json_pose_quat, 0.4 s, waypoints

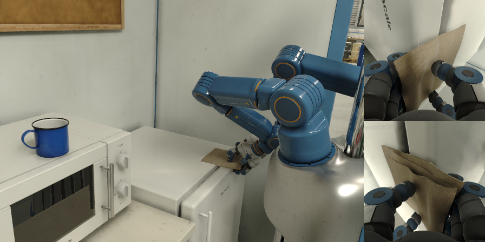R 448 99 864, 43 57 -70, -57 -43 -70, 27, tips 0 -24 115, 15 25 117, -15 26 117. L 389 157 864, 57 43 -70, 43 57 70, 22, tips 0 21 115, 15 -23 116, -15 -23 116. Camera -715 722 1426, 91 -27 -31, -27 -96 5
{"right": {"position": [0.448, 0.099, 0.864], "rotation": [0.377, -0.842, 0.377, -0.088], "gripper": 0.027, "thumb": [0.000, -0.024, 0.115], "index": [0.015, 0.025, 0.117], "middle": [-0.015, 0.026, 0.117]}, "left": {"position": [0.389, 0.157, 0.864], "rotation": [0.206, 0.329, 0.862, 0.327], "gripper": 0.022, "thumb": [0.000, 0.021, 0.115], "index": [0.015, -0.023, 0.116], "middle": [-0.015, -0.023, 0.116]}}

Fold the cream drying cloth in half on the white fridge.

{"right": {"position": [0.448, 0.099, 0.863], "rotation": [0.373, -0.843, 0.379, -0.086], "gripper": 0.017, "thumb": [0.000, -0.019, 0.114], "index": [0.015, 0.021, 0.116], "middle": [-0.015, 0.021, 0.116]}, "left": {"gripper": 0.023, "thumb": [0.000, 0.022, 0.116], "index": [0.015, -0.021, 0.118], "middle": [-0.015, -0.020, 0.118]}}
